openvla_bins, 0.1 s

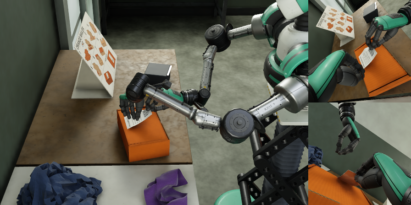R -17 23 1537, -84 53 10, -48 -65 -58, 0, tips 16 41 123, 20 50 126, 4 52 124, -12 45 120, -27 49 110. L -63 49 1436, 1 83 55, 26 53 -80, 0, tips 15 -41 123, 21 -51 125, 5 -49 124, -13 -51 122, -27 -53 109. Base. Camera 1011, 1 -83 -56

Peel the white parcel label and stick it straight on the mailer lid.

131 132 132 128 128 128 0 128 128 128 128 128 128 128 128 128 128 128 128 128 128 128 128 128 128 128 128 128 1 128 128 128 128 128 128 128 128 128 128 128 128 128 128 128 128 128 128
